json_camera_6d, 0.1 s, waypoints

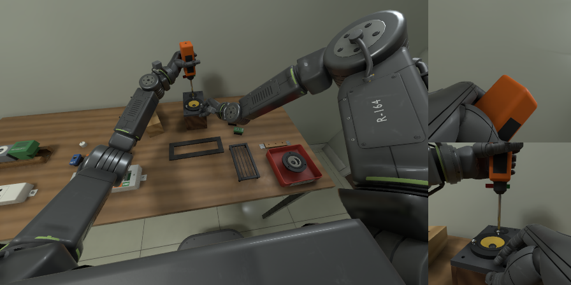R -56 -129 616, -69 32 65, -7 -92 38, 5, tips 13 27 105, 13 52 105, 5 37 62, -8 34 55, -18 33 50. L -70 -326 543, 97 -22 7, 23 90 -36, 26, tips 20 -3 104, 17 -44 99, 4 -38 92, -9 -36 91, -24 -43 90. Base. Camera 522, 0 -60 -80
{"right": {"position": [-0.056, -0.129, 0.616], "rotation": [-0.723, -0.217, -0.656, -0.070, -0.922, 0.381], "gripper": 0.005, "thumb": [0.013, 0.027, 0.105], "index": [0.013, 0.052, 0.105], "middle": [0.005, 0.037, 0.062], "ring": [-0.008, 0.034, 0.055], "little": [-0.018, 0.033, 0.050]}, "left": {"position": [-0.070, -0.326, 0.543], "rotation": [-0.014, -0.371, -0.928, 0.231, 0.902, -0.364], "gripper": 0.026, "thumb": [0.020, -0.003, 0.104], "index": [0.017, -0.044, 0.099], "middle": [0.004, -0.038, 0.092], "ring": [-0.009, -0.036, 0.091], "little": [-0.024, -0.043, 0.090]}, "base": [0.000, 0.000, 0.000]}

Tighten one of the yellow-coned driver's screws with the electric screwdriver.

{"right": {"position": [-0.056, -0.125, 0.621], "rotation": [-0.726, -0.222, -0.651, -0.072, -0.917, 0.393], "gripper": 0.005, "thumb": [0.013, 0.027, 0.105], "index": [0.011, 0.054, 0.105], "middle": [0.005, 0.037, 0.062], "ring": [-0.008, 0.034, 0.055], "little": [-0.018, 0.033, 0.050]}, "left": {"position": [-0.070, -0.334, 0.533], "rotation": [-0.012, -0.375, -0.927, 0.231, 0.901, -0.368], "gripper": 0.010, "thumb": [0.013, -0.010, 0.105], "index": [0.017, -0.029, 0.091], "middle": [0.006, -0.029, 0.082], "ring": [-0.008, -0.026, 0.081], "little": [-0.017, -0.034, 0.085]}, "base": [0.000, 0.000, 0.000]}
